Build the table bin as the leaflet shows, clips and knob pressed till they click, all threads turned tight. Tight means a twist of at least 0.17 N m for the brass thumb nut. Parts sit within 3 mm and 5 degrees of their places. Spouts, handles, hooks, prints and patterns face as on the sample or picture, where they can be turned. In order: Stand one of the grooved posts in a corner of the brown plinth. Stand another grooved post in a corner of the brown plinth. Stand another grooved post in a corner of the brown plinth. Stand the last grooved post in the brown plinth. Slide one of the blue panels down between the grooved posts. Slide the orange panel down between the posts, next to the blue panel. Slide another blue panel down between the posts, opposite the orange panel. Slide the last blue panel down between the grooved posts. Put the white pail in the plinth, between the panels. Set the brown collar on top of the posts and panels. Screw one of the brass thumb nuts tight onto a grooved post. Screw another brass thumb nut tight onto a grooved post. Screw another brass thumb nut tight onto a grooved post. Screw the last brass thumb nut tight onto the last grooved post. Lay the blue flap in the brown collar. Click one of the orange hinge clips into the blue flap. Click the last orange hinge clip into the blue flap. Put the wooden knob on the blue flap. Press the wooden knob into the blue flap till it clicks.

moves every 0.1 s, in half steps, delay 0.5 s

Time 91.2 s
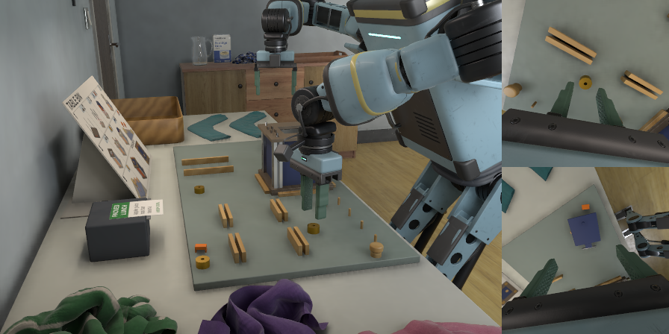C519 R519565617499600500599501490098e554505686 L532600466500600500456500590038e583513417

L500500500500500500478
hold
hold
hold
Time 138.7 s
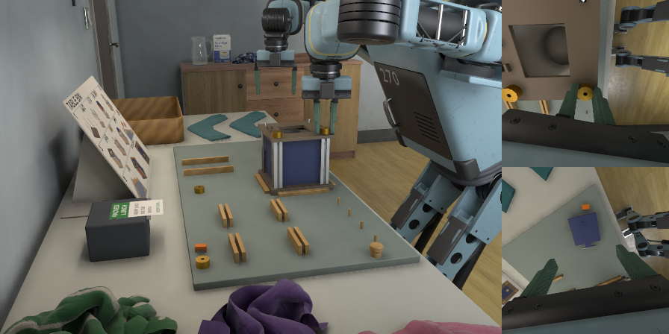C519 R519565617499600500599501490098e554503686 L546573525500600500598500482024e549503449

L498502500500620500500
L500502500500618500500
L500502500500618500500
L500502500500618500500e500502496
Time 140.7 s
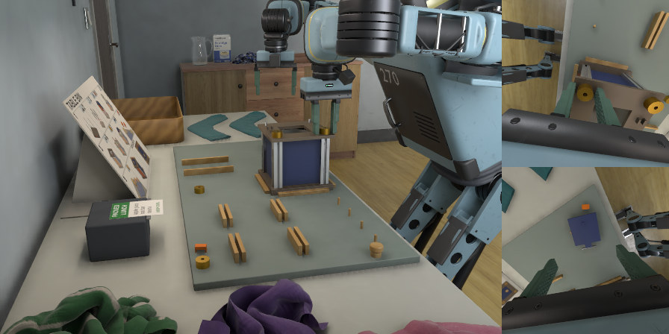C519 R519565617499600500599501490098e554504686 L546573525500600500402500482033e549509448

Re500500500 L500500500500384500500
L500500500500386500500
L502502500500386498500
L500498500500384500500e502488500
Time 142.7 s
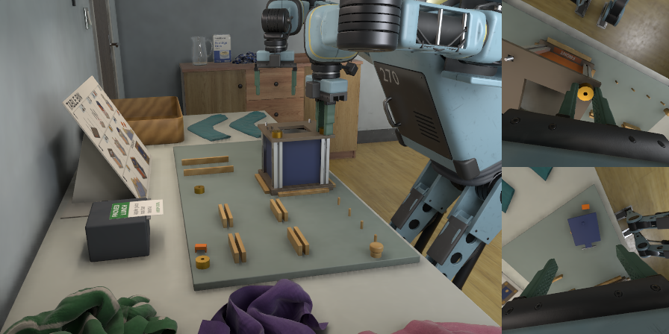C519 R519565617499600500599501490098e554504686 L546573525500600500531500405024e549506448

hold
hold
L500500500500506500490
hold
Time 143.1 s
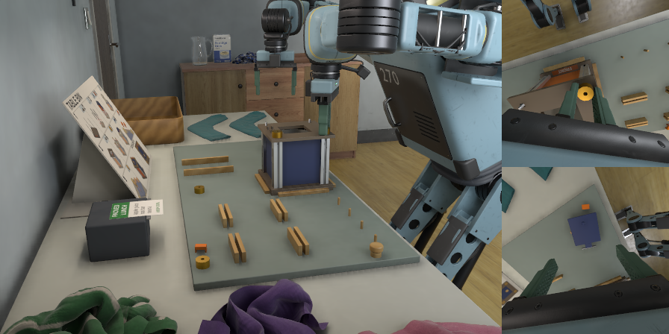C519 R519565616499600500599501490098e554504686 L546573525501600500460500408024e549507448

L500500498500504500510
hold
hold
hold
hold
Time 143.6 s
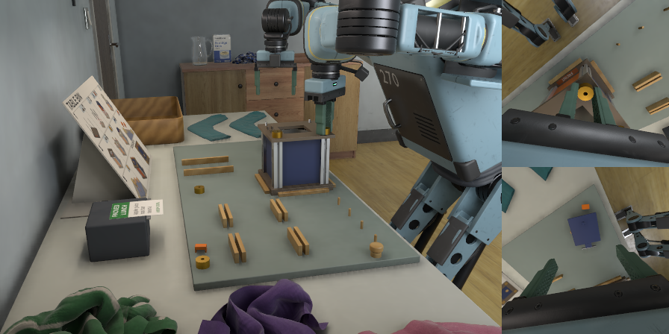C519 R519565617499600500599501490098e554505686 L546573525501600500438500422023e549508449

L500486502
L494470502500496500500e504476498
L474462500500474500500e506470498
L450464500500448500500
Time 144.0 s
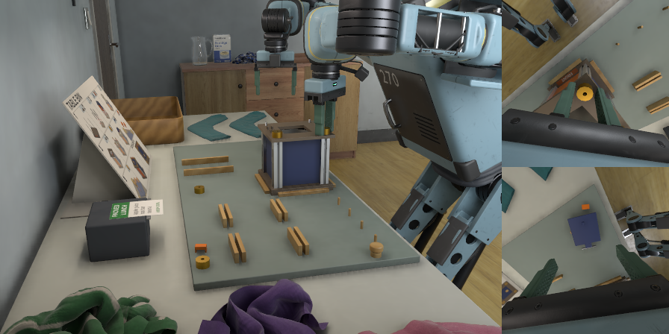C519 R519565616499600500599501490098e554505686 L546573524501600500437500423033e549508448

L428478500500424500500
L412492499500410500505
L406498498500402500500e490494519
L406500498500400500500e488494525
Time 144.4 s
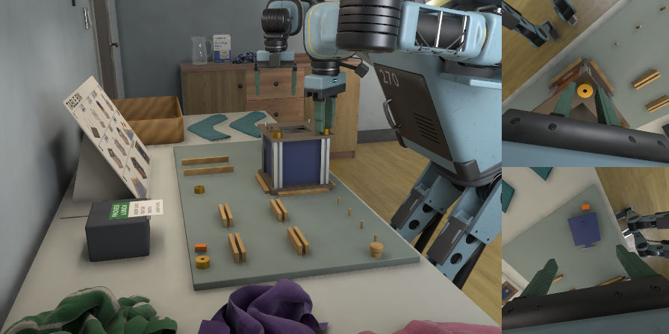C519 R519565616499600500599501490098e554504686 L545570525500600500437500422033e549506448

L406500498500400500500e486498529
L408500498500402502500e485500531
L414506499498408502500e483502537
L420510499498412500500e483502541
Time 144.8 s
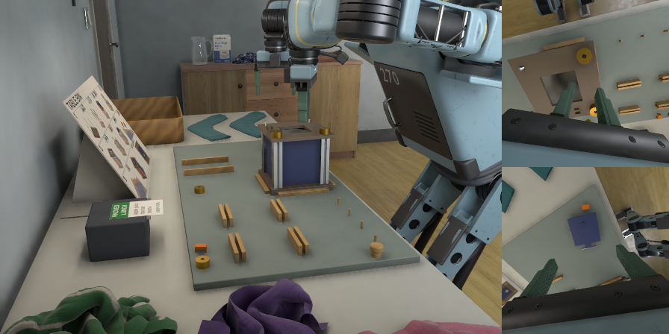C519 R519565617499600500599501490098e554504686 L531565524501600500485500401037e549503450

L428532500500412500500e483516537
L432548500500408502500e483526537
L434564499500404502500e483538537
L432566498500402502500e482540545
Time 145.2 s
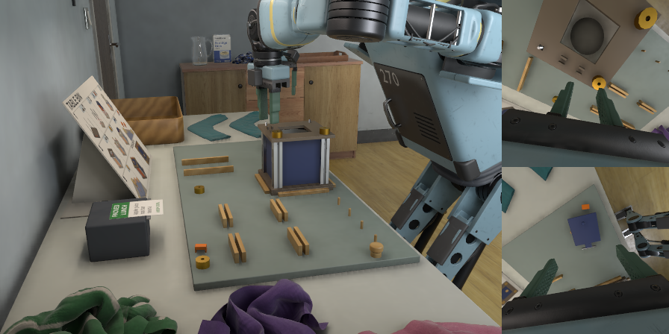C519 R519565617499600500599501490098e554504686 L510565523501600500557499418038e546502456

L434568501500402500500e484542553
L434564501500402500500e485542561
L438564501500406502500
L444558499500414502500
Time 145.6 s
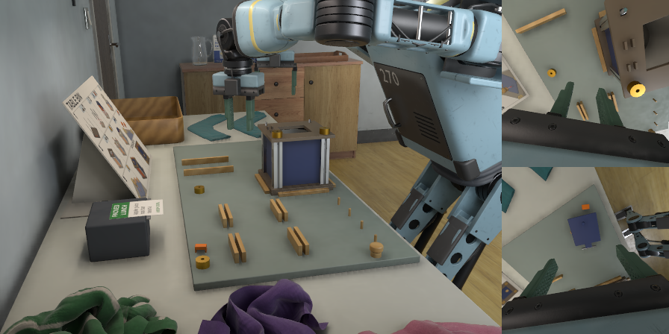C519 R519565617499600500599501490098e554504686 L494571523501600500596499472038e542506464

L458542501500436502500
L474526500500460500500
L488512501500482500500
hold
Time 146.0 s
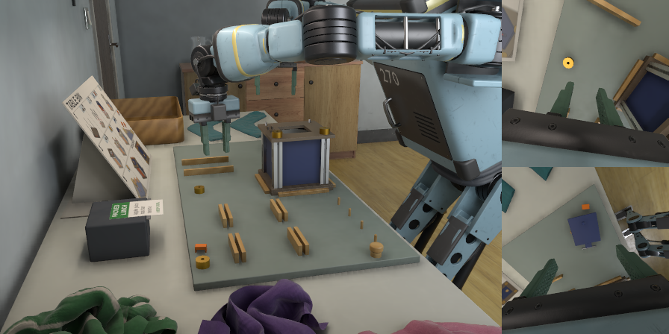C519 R519565617499600500599501490098e554504686 L479586523502600500590499544038e538515476

L500502500500500502500
hold
hold
L498514500
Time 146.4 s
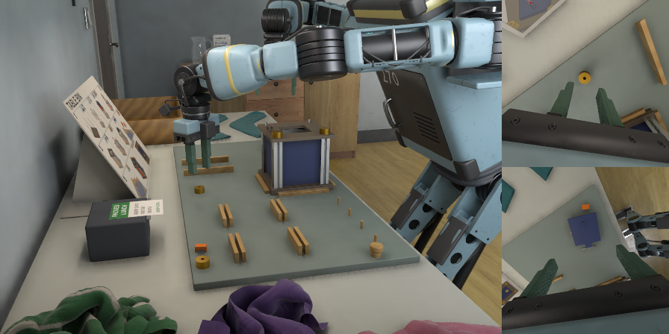C519 R519565617499600500599501490098e554504686 L470595522501600500558499582038e537524488

L498532500
L500550502
L500554500498500500500
L502540500
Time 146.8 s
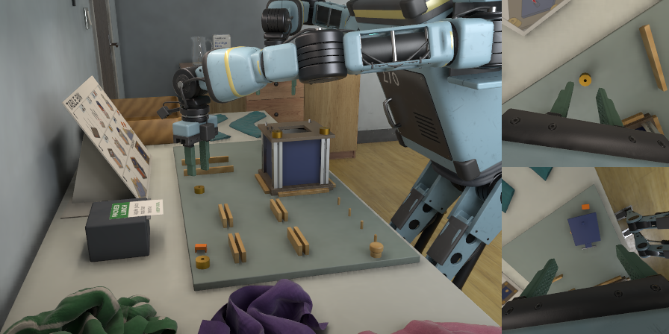C519 R519565616499600500599501490098e554504686 L469596522500600500556500583038e537524489

L500520500
L500508500
hold
L500500500
